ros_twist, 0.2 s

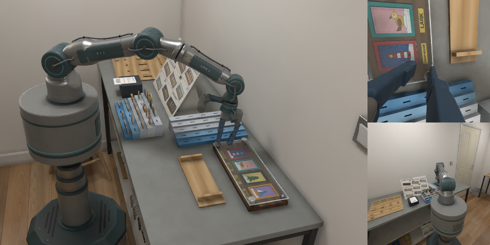R 684 -293 62, -19 -15 -97, -96 24 16, 29. Base. Camera 315 -1613 974, 14 84 -52, 99 -14 3

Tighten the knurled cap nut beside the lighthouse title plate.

twist: {linear: {x: -0.055, y: 0.042, z: 0.003}, angular: {x: 0.51, y: -0.13, z: -0.06}}
gripper: {position: 0.029}
cmd_vel: {linear: {x: 0.000, y: 0.000}, angular: {z: 0.00}}
